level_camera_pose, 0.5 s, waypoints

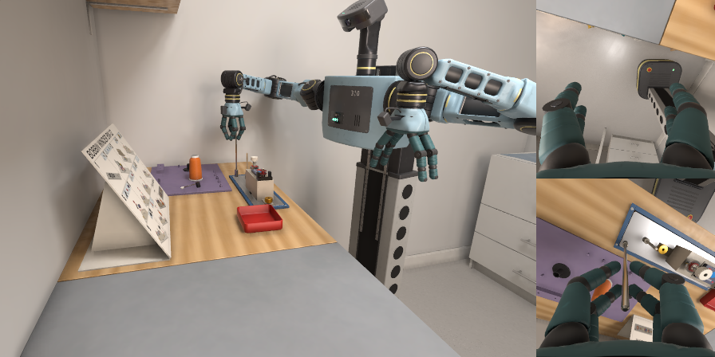R -138 225 1321, 0 100 -1, 69 0 -72, 10, tips 19 -14 131, 19 13 131, -19 11 130, -19 -11 130. L 307 187 725, 0 100 0, -51 0 86, 112, tips 19 66 131, 19 -66 131, -19 -66 131, -19 66 131. Base. Camera 406, 1 29 96, 100 -2 0
R466556580500600499569500428010t500500500i500500500m500500500r500500500 L577547431500600500449500586112t500500500i500500500m500500500r500500500 B500500500

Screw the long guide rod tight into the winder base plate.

R471556580500600499586501551013t500499500i500502500m500504501r500496501
